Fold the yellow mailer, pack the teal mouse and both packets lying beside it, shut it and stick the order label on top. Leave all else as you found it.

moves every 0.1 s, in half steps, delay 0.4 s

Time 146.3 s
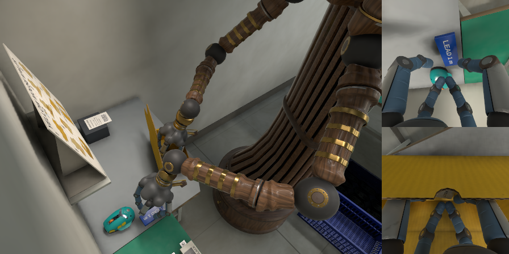C549 R480743420459590486463469412035t500454678i533506675m502509679r490498680e543676529 L469736348460590482587531462046t500553679i552500679m500487679r488500679e591648321

Ri506499501m499503500r497501500
Ri506499501m500503500r497500500
R501496504i507499502m500503501r498500500 L503498501
R503476503i508498502m500501500r500500499 L506504498498494501500e491500504
R503454501i508497502r501500499 L507510495498486501500
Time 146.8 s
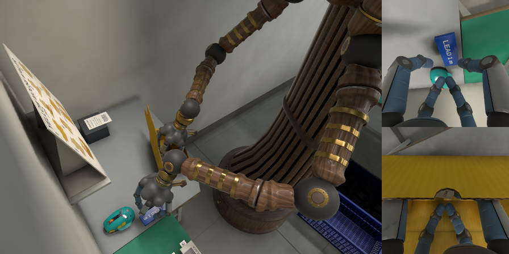C549 R480743420459590486463469412046t500448679i541501677m500513680r486500680e543676529 L469736348460590482587531462046t500553679i552500679m500487679r488500679e591648321

R501440502i506499500m500500499 L508514493500478500500
R501436504i504501500m500500499 L509518490500474500500
R503434503i502502499e476478499 L507520491500476500500
R507432506i500501500e475476503 L505520491500480500500
R505436524501496497500 L502520495500488500500
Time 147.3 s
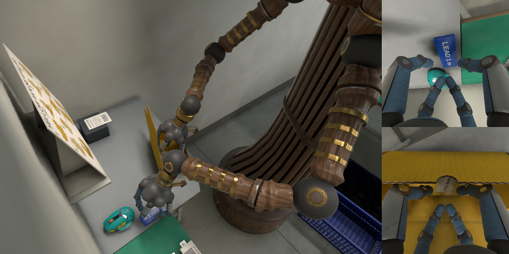C549 R481735420459590485463469412048t500448679i551498679m500515680r485500679e541675530 L470738346462590478590531470046t500553679i552500679m500487679r488500679e590649322

R502446549501490497500 L501518497
R497468574503484497500 L500508500
R494488593502480495500
R493496602502478495500e516494590
R492498604504478494500e514488591 Lt500500499
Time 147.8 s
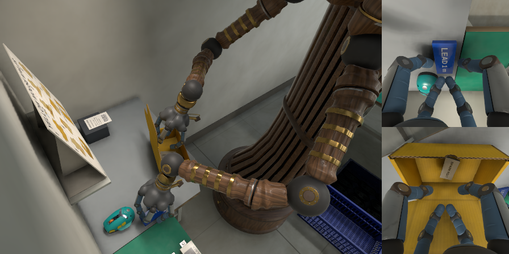C549 R481718425460590484466469411048t500448679i553500679m500515679r485500679e538671536 L470744343466590473594531484046t500553679i552500679m500487679r488500679e589654326

R492498604504478494500e517486588
R491496602504478494500
R491496602504478494500
R492498600504478494500 Lt500501501
R493498587502480495500
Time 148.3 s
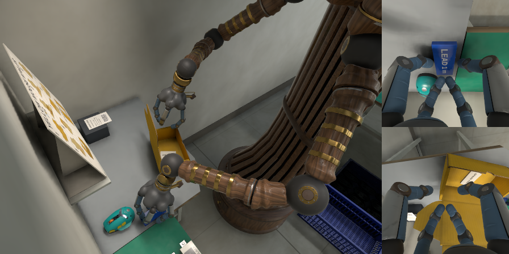C549 R480716449466592480482473406048t500448679i552500679m500515679r485500679e542670556 L470744344466590473594531484045t500552679i552500679m500487679r488500679e589654326

R496498566502486495500 Lt500500501
R498498537
R500498511501498497500
hold
hold
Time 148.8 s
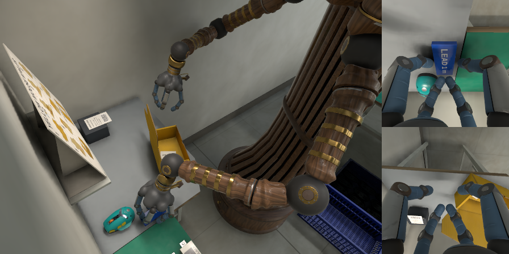C549 R478715475475594476501475403048t500448679i552500679m500515679r485500679e550665579 L470744344465590473594531484046t500552679i552500679m500487679r488500679e589654326

Lt500500499
R501498504
Lt500495500i495500500m500505500r506500500
Lt500496501
L501500502t500496501i495500500m500506500
Lt500495500i495500500m499506499r505499499
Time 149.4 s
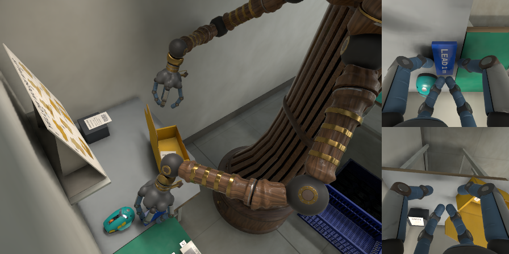C549 R477715476476594476501476403048t500448679i552500679m500515679r485500679e550665580 L470744344466590473594531484045t500552679i552500679m500487679r488500679e589654326

L503500501t500494500i495500500
L503500501t500494500i495500500r504498498
L503500501t500494500i495500500
L501500502t500497498i496501498m498508496r508498496
L501500502t500493497i489501496m498515492r515498492
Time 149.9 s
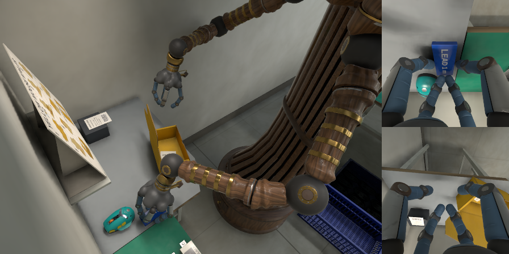C549 R477715476476594476501476403048t500448679i552500679m500515679r485500679e550665580 L470745344466590473594531484036t500545679i546500679m502490681r491502681e589654326

L501500502t500489495i483502493m498521487r521498488
Li483503494m496521488r521496488
Lt500489496i485506495m494520491r520494491
Li488505495
Li488506496m492518492
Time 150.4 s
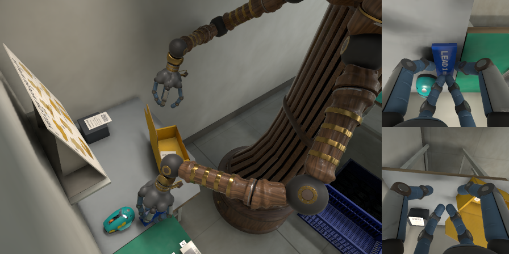C549 R477715476476594476501476403048t500448679i552500679m500515679r485500679e550665580 L470745344466590473594531484027t500540678i542497678m505494679r494505679e589655326

L503500501m491518490r518491490
hold
hold
L503486503
L507470506
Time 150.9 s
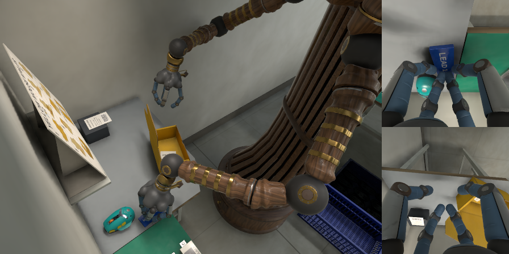C549 R477715476476594476501476403048t500448679i552500679m500515679r485500679e550665580 L470745344466590473594531484015t500534676i536494676m509499679r500509679e589655326

L509462505e498484490
L509464505
L505476502
hold
hold
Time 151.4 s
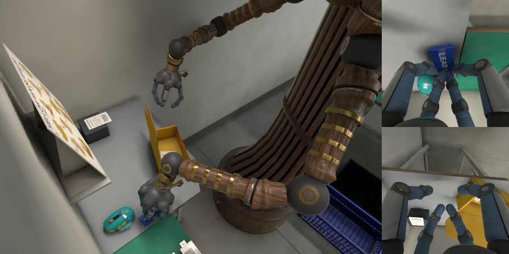C549 R477715476476594476501476403048t500448679i552500679m500515679r485500679e550664580 L471741345466590473594531484014t500535677i534494676m510501679r500511679e590653325

hold
L523486504498510501500
L548474507498520501500
R504498500 L569466511500528500500e561478459
L579466520502530499500e566474459
